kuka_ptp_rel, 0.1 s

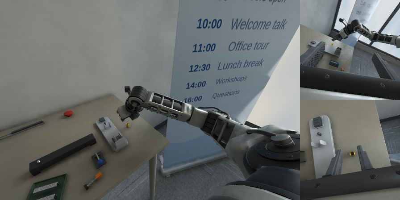R joints 44 46 -43 105 -139 80 39, 548 -250 821, 56 2 -83, 3 -100 0, 34. L joints 36 39 -8 111 -67 75 -28, 425 119 1042, 11 -98 -19, -98 -14 17, 110. Torso joints 311. Base. Camera 110 -56 1207, 67 -53 -52, -62 -78 0

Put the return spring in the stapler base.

R: PTP_REL {A1 -0.53, A2 -0.03, A3 -0.18, A4 -0.25, A5 -0.41, A6 -0.69, A7 0.03}
